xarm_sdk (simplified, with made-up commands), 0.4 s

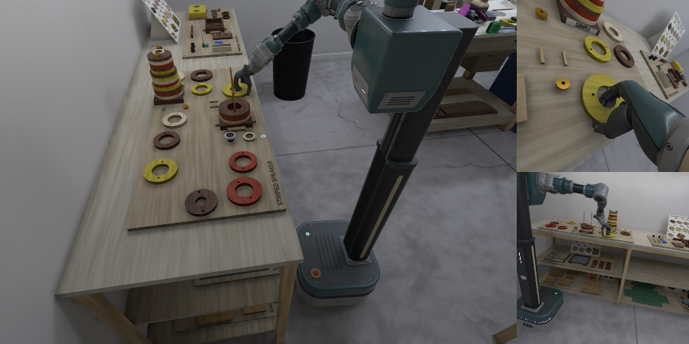R 433 -511 890, 0 0 -100, 79 -62 0, 32, tips 15 22 124, 23 70 125, 6 69 125, -10 40 65, -22 39 59. Base. Camera 424 720 1584, -3 -70 -71, -100 6 -1
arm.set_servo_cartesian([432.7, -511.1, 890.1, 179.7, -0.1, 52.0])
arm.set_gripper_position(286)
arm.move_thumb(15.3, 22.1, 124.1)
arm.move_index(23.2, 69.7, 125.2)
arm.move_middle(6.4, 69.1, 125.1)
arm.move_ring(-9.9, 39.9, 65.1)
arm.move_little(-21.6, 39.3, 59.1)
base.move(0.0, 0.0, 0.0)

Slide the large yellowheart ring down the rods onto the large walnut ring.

arm.set_servo_cartesian([432.3, -504.8, 957.1, 179.8, -0.1, 53.0])
arm.set_gripper_position(139)
arm.move_thumb(17.6, 49.8, 115.6)
arm.move_index(22.4, 55.0, 121.2)
arm.move_middle(5.4, 55.3, 120.0)
arm.move_ring(-9.9, 39.9, 60.8)
arm.move_little(-20.6, 40.5, 55.5)
base.move(0.1, 0.0, 0.0)
